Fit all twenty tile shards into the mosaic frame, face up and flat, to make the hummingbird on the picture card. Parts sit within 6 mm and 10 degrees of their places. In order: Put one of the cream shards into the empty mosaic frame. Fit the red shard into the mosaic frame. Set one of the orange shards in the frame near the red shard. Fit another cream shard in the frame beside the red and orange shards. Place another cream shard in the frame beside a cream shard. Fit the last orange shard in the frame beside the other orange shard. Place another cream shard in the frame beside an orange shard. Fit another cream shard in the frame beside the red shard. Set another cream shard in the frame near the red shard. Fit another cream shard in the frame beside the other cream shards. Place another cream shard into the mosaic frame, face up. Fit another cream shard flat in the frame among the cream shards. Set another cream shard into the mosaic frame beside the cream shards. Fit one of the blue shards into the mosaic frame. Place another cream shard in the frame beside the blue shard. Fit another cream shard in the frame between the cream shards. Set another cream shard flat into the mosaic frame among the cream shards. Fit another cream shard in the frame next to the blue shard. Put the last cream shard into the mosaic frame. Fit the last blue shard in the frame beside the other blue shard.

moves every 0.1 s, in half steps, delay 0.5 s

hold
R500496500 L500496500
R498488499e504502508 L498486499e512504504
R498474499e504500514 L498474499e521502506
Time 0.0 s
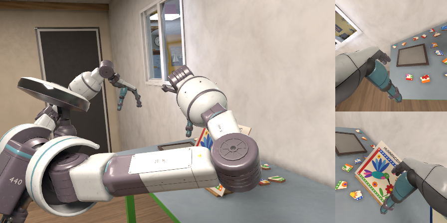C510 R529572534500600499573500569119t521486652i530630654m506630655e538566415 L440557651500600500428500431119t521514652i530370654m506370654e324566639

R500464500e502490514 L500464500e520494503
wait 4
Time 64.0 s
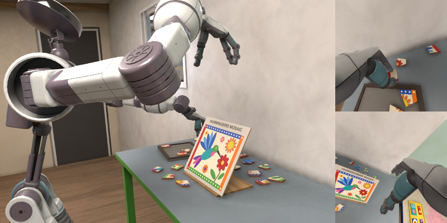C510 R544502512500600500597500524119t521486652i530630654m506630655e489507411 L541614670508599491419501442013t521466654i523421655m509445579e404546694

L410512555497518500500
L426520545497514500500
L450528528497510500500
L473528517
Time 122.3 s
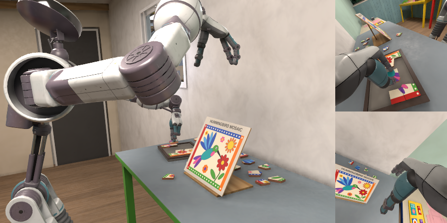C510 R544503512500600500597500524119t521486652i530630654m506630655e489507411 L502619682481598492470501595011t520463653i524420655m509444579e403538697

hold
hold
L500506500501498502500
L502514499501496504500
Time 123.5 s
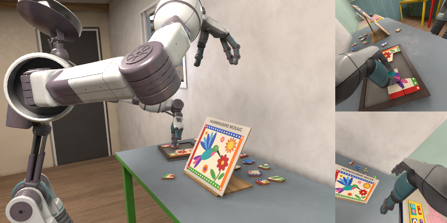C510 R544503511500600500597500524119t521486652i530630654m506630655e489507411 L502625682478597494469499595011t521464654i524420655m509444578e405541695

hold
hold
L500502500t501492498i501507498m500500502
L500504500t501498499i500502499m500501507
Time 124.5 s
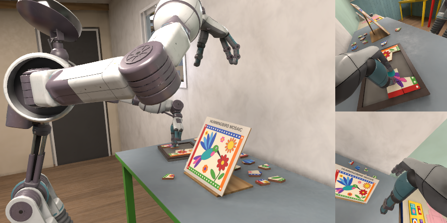C510 R543503511500600500597500524119t521486652i530630654m506630655e489507411 L502627683478597494469499595011t521464653i524420655m509445583e405541695

L500486500
L500494500
hold
hold
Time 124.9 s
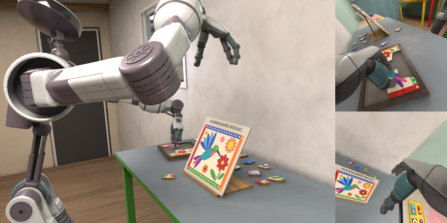C510 R543503511500600500597500524119t521486652i530630654m506630655e489507411 L502626683478597494469499595020t521470653i523414655m509446592e405541695

L508490501t500502500i499498500
L522478498500498500500t500504500i499496500
L550470495500494500500e540490488
L579468493500490500500e566492477
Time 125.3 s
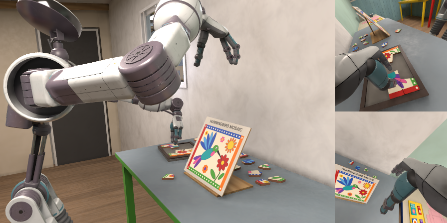C510 R543503511500600500597500524119t521486652i530630654m506630655e489507411 L502623682478597494469499595021t521471653i523413655m509446592e404540696

L605476490500488500500e591500460
L618488484500486500500e605508445
L623498474500486500500e614510434
L622502466500486500500e614508425
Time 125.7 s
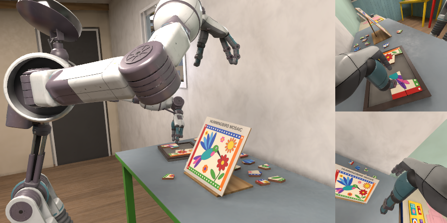C510 R543502512500600500597500524119t521486652i530630654m506630655e489507411 L507619682478597493467499594025t521474653i522410655m509446592e408539695

L620500457502484499500e610506416
L615500448503484497500e606502409
L608502436503486497500e601500400
L602502425503486500500e598500392
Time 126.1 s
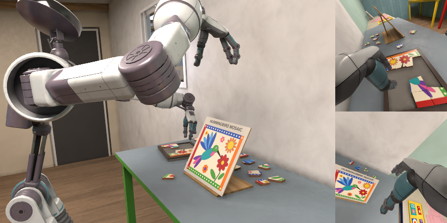C510 R544503512500600500597500524119t521486652i530630654m506630655e489507411 L530616678478597490458500591026t521474653i522409655m509446592e430540683

L593502414503488500500e580498399
L582502405502488499500e560498415
L568500396502488499500
L553500387502490499500
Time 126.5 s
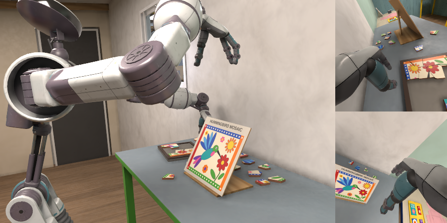C510 R543502512500600500597500524119t521486652i530630654m506630655e488507411 L555615667480597487448500585026t521474653i522409655m509446592e454541663

L536504383502492499500
L528502379500494497500
L516500377499494498500e485502523
L506502374e488500520
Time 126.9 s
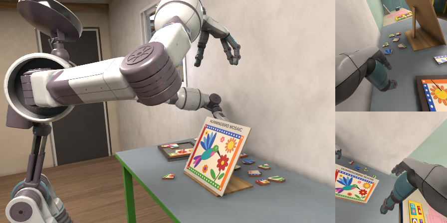C510 R544503511500600500597500524119t521486652i530630654m506630655e489507411 L572615647480597485440500580026t521474653i522409655m509446592e468541644

L496506374499496498500e490504516
L488510378e492508509
L486514398499498498500e494510502
L484526417e497516497
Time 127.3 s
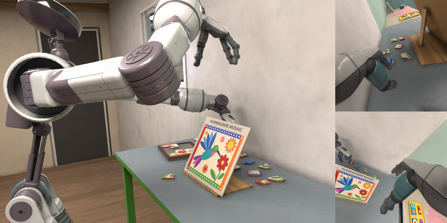C510 R543502512500600500597500524119t521486652i530630654m506630655e489507411 L579615622481597485436499577026t521474653i522409655m509446592e466542646

L489536445e498520494
L495532468e499518493
L497526487e499514493
L499518496
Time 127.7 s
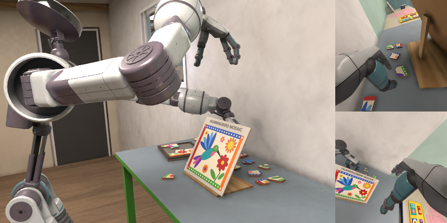C510 R543502511500600500597500524119t521486652i530630654m506630655e489507411 L578616599482597485435499576026t521474653i522409655m509446592e465542647

L500508500
hold
hold
hold
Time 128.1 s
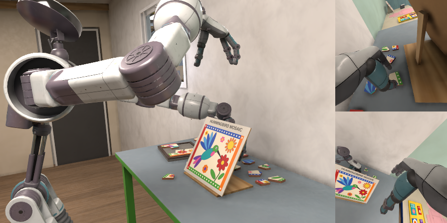C510 R544503511500600500597500524119t521486652i530630654m506630655e489507411 L576624588482597485435499576026t521474653i522409655m509446592e465546645

hold
L497512500
L496522498
L497530497498502501500
L500528497
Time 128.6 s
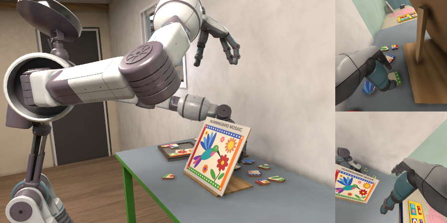C510 R543502511500600500597500524119t521486652i530630654m506630655e489507411 L576625588482597485435500576026t521474653i522409655m509446592e465547645

L502520499
L500512497
hold
L498504501
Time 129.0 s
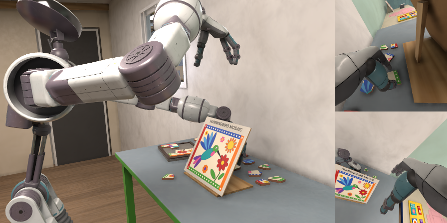C510 R543503512500600500597500524119t521486652i530630654m506630655e489507411 L576629588481597484435500576026t521474653i522409655m509446592e465549644

hold
L500504500t501500501
hold
hold
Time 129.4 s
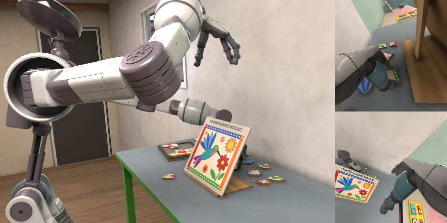C510 R543502511500600500597500524119t521486652i530630654m506630655e489507411 L576631588481597484435500576027t521475653i522409655m509446592e466551642

Lt500496500
Lt500494500
hold
Lt500494500
Lt500494500
Lt500493499
Lt500493499
Lt500493499
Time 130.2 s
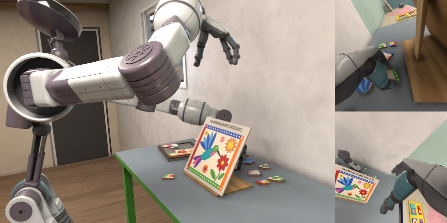C510 R543503512500600500597500524119t521486652i530630654m506630655e489507411 L576631588481597484435500576025t521472654i522409655m509446592e466551642

hold
Li500501500
hold
Lt499495500
hold
